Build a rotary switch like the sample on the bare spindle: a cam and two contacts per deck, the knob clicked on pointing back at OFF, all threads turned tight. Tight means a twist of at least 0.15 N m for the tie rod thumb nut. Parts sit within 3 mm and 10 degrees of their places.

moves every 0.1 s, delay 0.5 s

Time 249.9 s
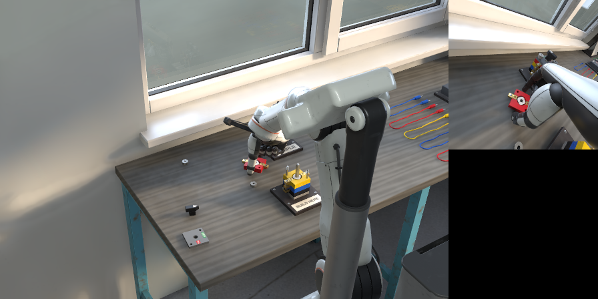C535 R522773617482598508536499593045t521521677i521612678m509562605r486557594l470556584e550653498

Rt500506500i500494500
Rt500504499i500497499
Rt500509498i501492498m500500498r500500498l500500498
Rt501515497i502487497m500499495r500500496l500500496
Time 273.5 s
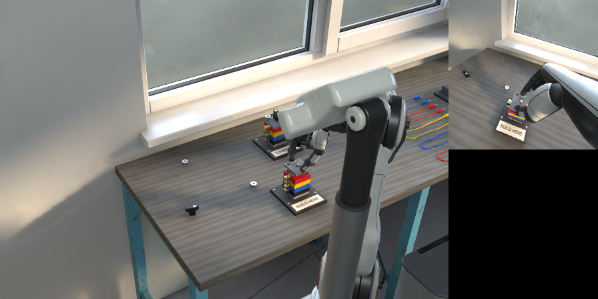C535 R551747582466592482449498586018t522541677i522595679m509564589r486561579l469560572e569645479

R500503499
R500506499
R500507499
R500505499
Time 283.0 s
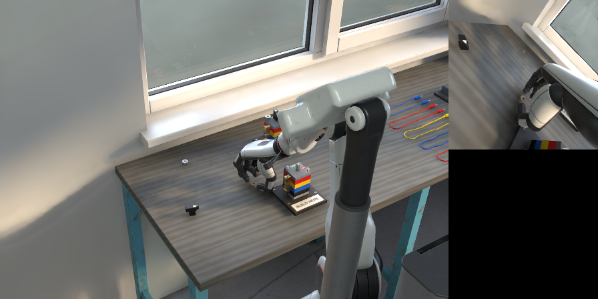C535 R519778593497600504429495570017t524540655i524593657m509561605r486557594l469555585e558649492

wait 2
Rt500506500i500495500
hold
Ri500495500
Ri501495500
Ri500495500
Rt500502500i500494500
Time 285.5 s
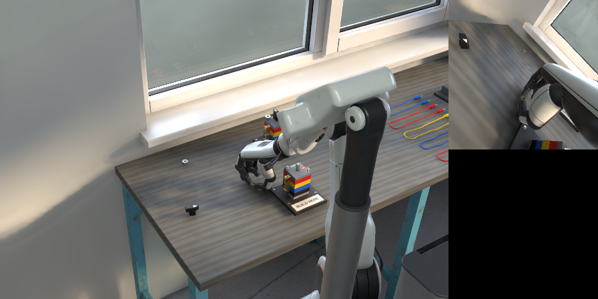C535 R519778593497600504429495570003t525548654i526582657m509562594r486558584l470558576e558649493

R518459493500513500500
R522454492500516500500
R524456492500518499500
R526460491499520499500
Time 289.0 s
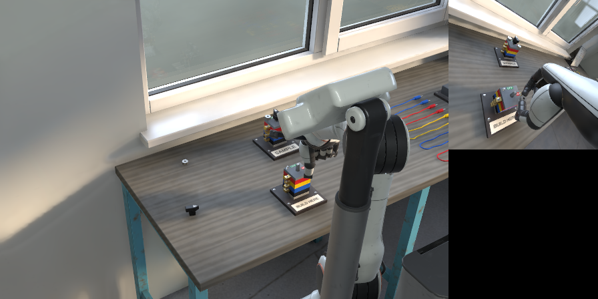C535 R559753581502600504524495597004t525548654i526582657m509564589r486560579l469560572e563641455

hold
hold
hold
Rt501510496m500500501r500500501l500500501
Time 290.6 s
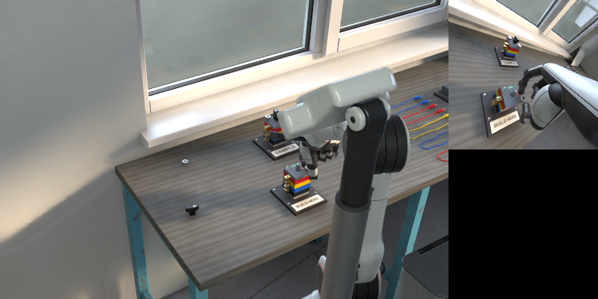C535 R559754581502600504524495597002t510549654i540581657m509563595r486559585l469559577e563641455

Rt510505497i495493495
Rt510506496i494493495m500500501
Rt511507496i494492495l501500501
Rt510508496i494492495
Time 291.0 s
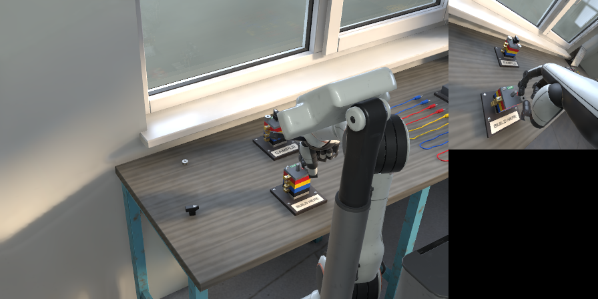C535 R559754581502600504524495597000t512554654i537577657m509563597r486558587l469558578e563641455

Rt510509496i495491495
Rt509510495
Rt508511495i500490495
Rt503498499i499502499
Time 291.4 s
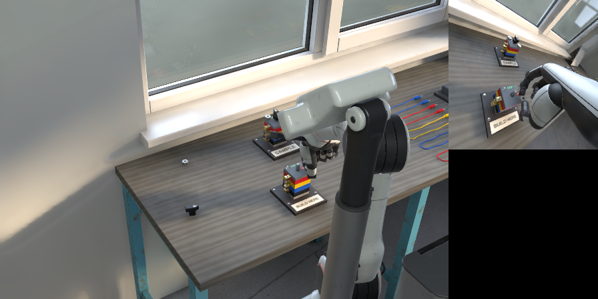C535 R559754581502600504524495597000t517551654i533580658m509563598r486559587l469558578e563641455

Rt502495500i500504499
Rt500495500
Rt494498500i506501500r500500501
Rt488502500i511498500
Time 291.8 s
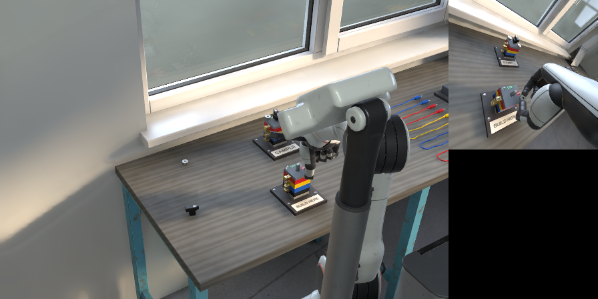C535 R559754581502600504524495597003t524548655i525582658m509563598r486559588l470558579e563641455

Rt485506500i513495500
Rt490507500i508494500
Rt498508499i501492499
Rt506510498i496490497
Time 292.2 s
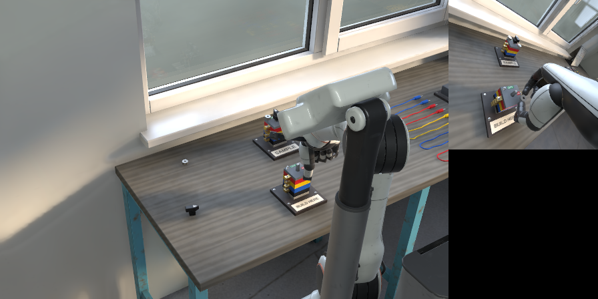C535 R559754581502600504524495597010t525544654i526586657m509563598r486559588l470558579e563641455

Rt508511497i493489495
Rt509507498i494492496
hold
Rt510506497i495492495
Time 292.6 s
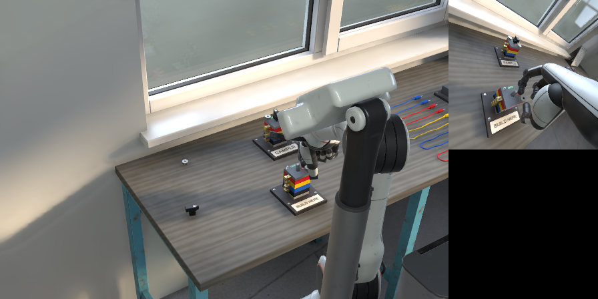C535 R559754581502600504523495597001t510550654i540581657m509563598r486559589l470558579e563641455

Rt510506497i494492495
Rt511507496i494492494
Rt511508495i494492494
Rt511509495i495491494
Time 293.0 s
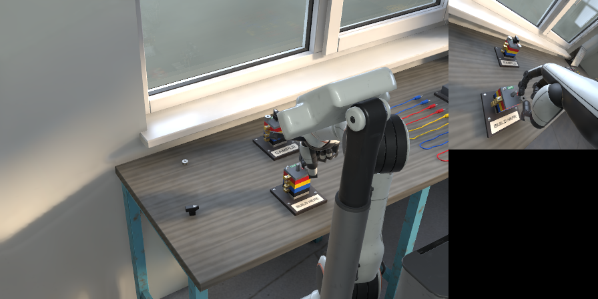C535 R559754581503600504524495597000t513553654i537578657m509563598r486559589l470558579e563641455

Rt510510495
Rt509510496i500490495
Rt504498500i500500499
Rt502496500i500503500
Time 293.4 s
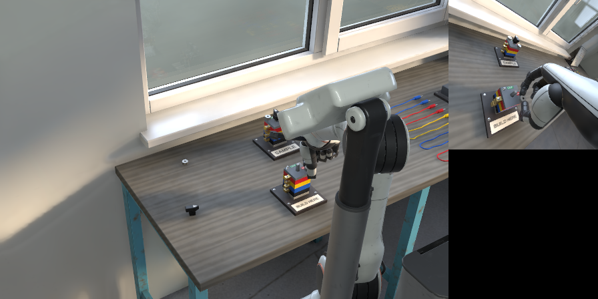C535 R559754581502600504524495597001t517550655i532581658m509563598r486559589l470558579e563641455

Rt500495499i499504499
Rt496497499i503502499
Rt490500500i509499500
Rt486505500i513496500
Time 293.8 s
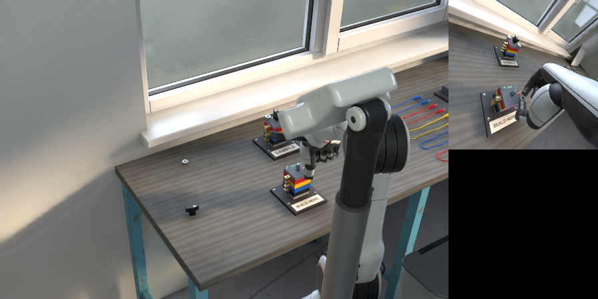C535 R559754581502600504524495597003t525548655i526583658m509563598r486559589l470558579e563641455

Rt487507500i511494500
Rt494507500i504493499
Rt503509499i497491498
Rt508511498i493489496
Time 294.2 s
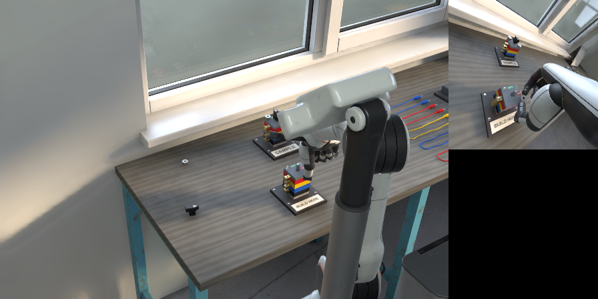C535 R559754581502600504524495597010t523544654i527586657m509563598r486559589l470558579e563641455

Rt509507498
hold
Rt509506497i495493495
Rt509506497i494493495
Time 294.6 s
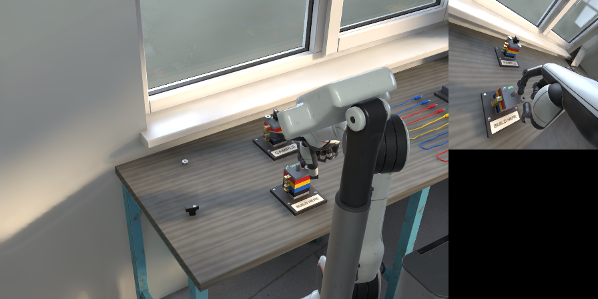C535 R559754581502600504523495597000t510551654i539579657m509563598r486559589l470558579e563641455

Rt510507496
Rt510507496i494492495
Rt510508495
Rt510509495i496491494
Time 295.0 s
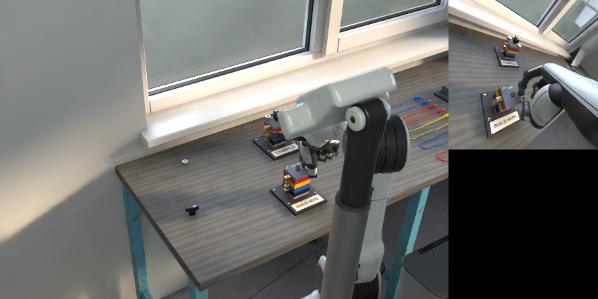C535 R559754581502600504524495597000t514553655i537578657m509563598r486559589l470558579e563641455

hold
Rt504500500i498500500
Rt502497500i499503500
Rt502495500i499504500
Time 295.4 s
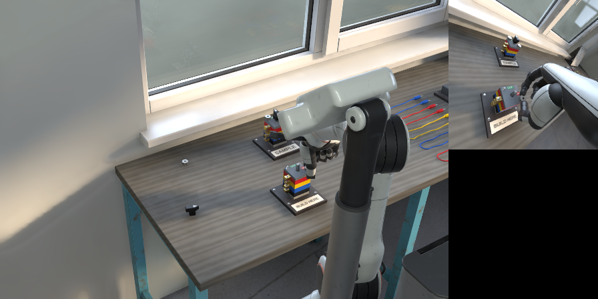C535 R559754581502600504524495597002t519549655i530581658m509563598r486559589l470558579e563641455

Rt498497500i501503499
Rt492499499i507501499
Rt487503500i512497500
Rt486506500i512494500
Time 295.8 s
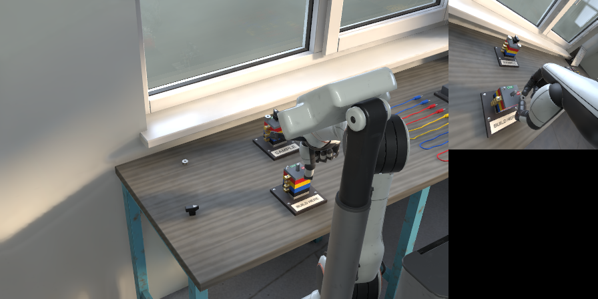C535 R559754581502600504524495597005t525547655i526583658m509563598r486559589l470558579e563641455

Rt492507500i507493500
Rt500508499i500492498
Rt507510497i495490496
Rt508511497i493490495
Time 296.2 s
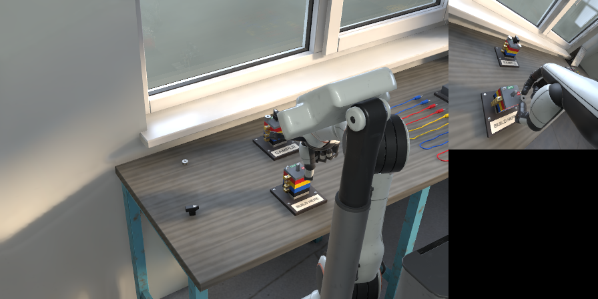C535 R559754581503600504524495597009t520544654i530586657m509563598r486559589l470558579e563641455

Rt508507498i494492496
Rt508506498
Rt509506497i495493495
Rt510506496i494493495
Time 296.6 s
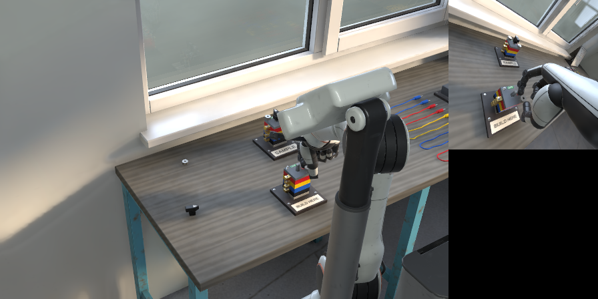C535 R559754581502600504524495597000t511553654i539578657m509563598r486559589l470558579e563641455

Rt511506496
Rt511508496i495492495
Rt511509496i496491495
Ri497490495
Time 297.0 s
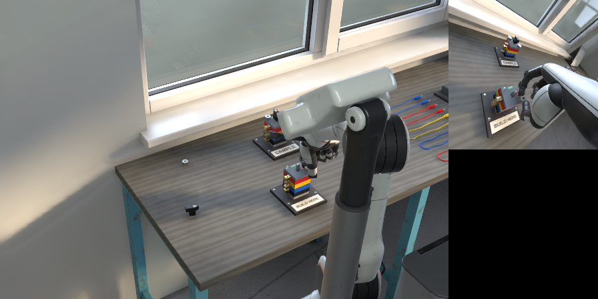C535 R559754581503600504524495597000t514553654i536578657m509563598r486559589l470558579e563641455

Ri499490495
Rt503498499i498501499
Rt503495499i499504499
Rt501495500
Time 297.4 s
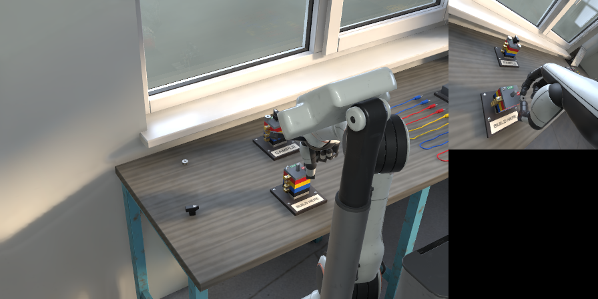C535 R559754581502600504524495597002t520549655i530582658m509563598r486559589l470558579e563641455

Rt495498500i504502499
Rt489502500i510498500
Rt486506500i513495500
Rt489507500i510494500
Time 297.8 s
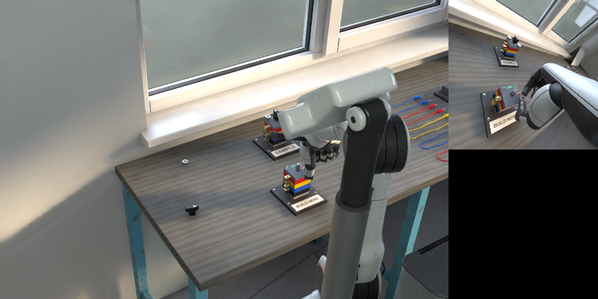C535 R559754581502600504524495597006t525547654i525584658m509563598r486559589l470558579e563641455

Rt496507500i503493499
Rt504509498i496491497
Rt508511497i493489496
Rt509507498i494491496
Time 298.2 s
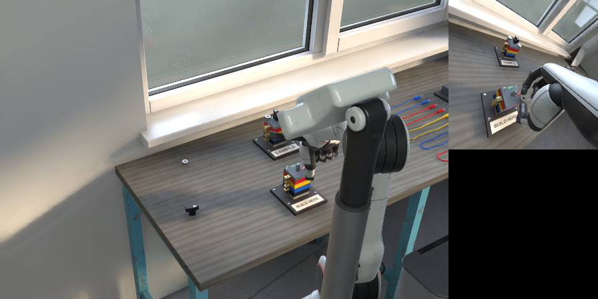C535 R559754581502600504523495597008t517545654i533585657m509563598r486559589l470558579e563641455

Ri495492496
Rt510506497i495492495
Rt510507496i494492495
Rt510507496i494492495
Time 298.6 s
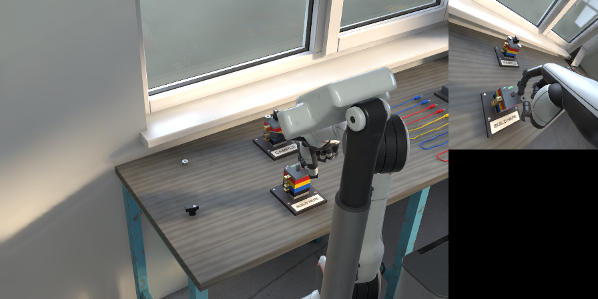C535 R559754581502600504524495597000t511553654i538578657m509563598r486559589l470558579e563641455

Rt510508495i494492494
Rt509509495i495491494
Rt508510495
Rt507510495i499490495
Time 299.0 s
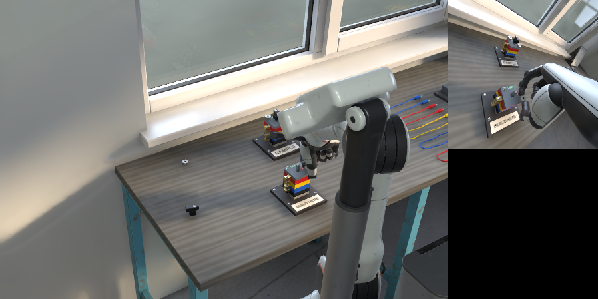C535 R559754581502600504524495597000t515551655i536579658m509563598r486559589l470558579e563641455

Rt503499500i499500500
Rt502496500i499503500
Rt501495500i499504500
Rt497497500i502503499
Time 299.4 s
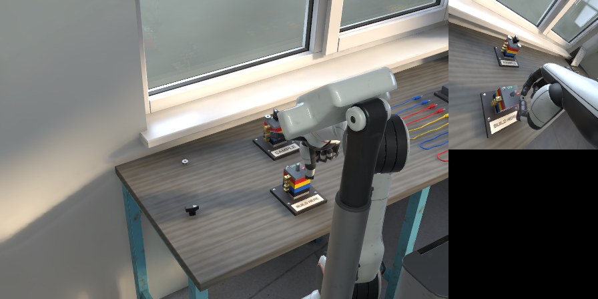C535 R559754581502600504524495597003t523549655i527582658m509563598r486559589l470558579e563641455

R500500500t491500500i508500499
Rt486504500i512496500
Rt487507500i512494500
Rt493507499i506494499
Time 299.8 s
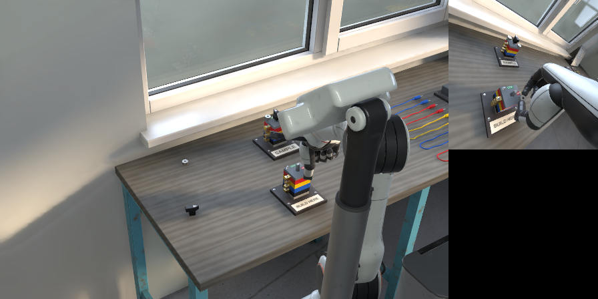C535 R559754581502600504524495597007t526546655i525584658m509563598r486559589l470558579e563641455

Rt502509499i499492498
Rt507510497i494490496
Rt508510497i493490496
Rt508506498i494492496
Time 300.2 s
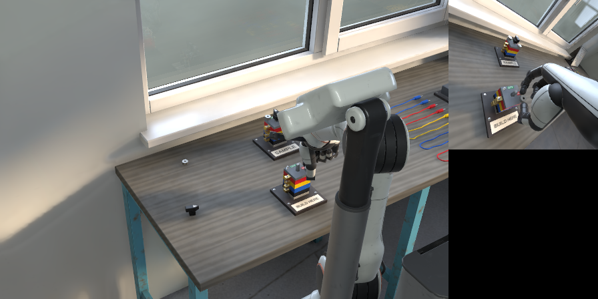C535 R559754581503600504523495597006t514546655i536584657m509563598r486559589l470558579e563641455

Rt509506498i495493496
Rt510506497i495493495
Rt510507496i495493495
Rt510507496i494492495
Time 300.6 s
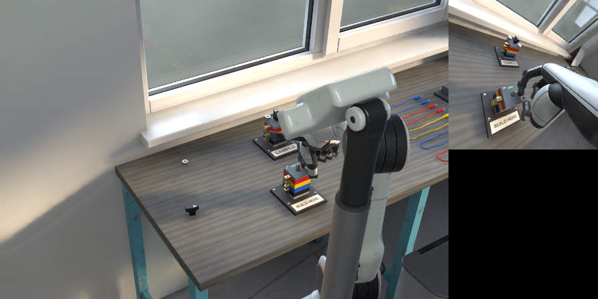C535 R559754581502600504524495597000t512554654i538577656m509563598r486559589l470558579e563641455

Rt511508495i495492495
Rt510509495i495491495
Rt509510495
hold
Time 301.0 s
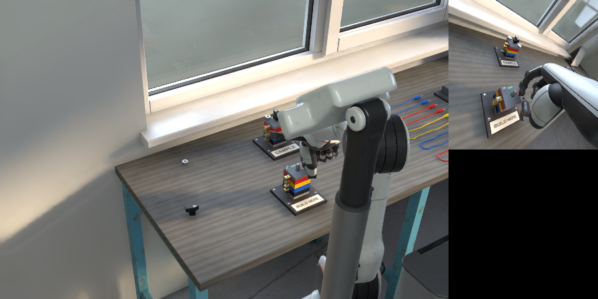C535 R559754581502600504524495597000t515551655i535579657m509563598r486559589l470558579e563641455

Rt503498500i500502500
Rt502495500i499505500
Rt500496499i500504499
Rt494498499i506502499
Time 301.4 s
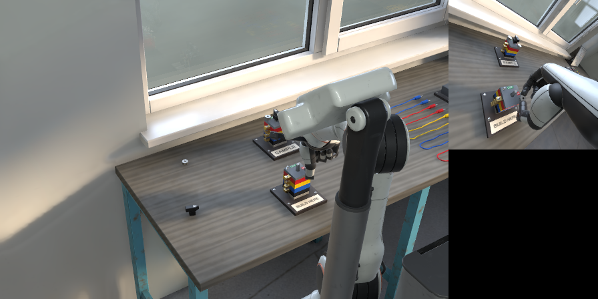C535 R559754581502600504524495597003t522548655i526582658m509563598r486559589l470558579e563641455

Rt487503500i511498500
Rt486506500i513494500
Rt490507500i508493500
Rt499508499i502492498
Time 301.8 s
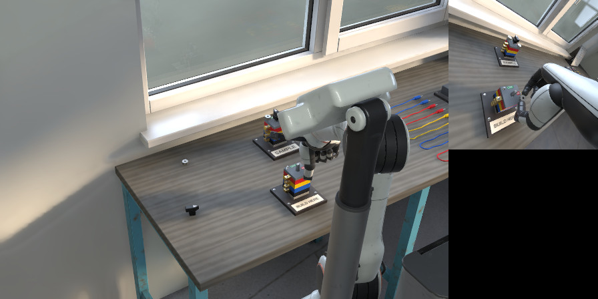C535 R559754581502600504524495597009t526544655i525586658m509563598r486559589l470558579e563641455

Rt505510498i495491497
Rt508511498i493489496
Rt509507498i494491496
Ri495492496
